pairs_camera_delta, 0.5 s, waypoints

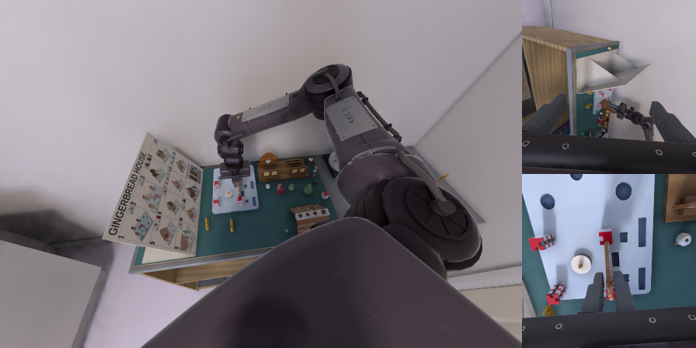R -98 42 741, 0 61 79, 99 -11 8, 13. L -475 356 165, 3 -38 93, -9 -92 -37, 110. Base. Head -38 52. Camera 715, 0 -61 -79

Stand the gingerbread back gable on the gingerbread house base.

R: position x=+24 y=-53 z=-21 rotation rx=-0.1 ry=-9.7 rz=-12.5 grip=+10 | L: position x=+0 y=+0 z=+0 | base forward=+0 left=+0 turn_left=+0.0
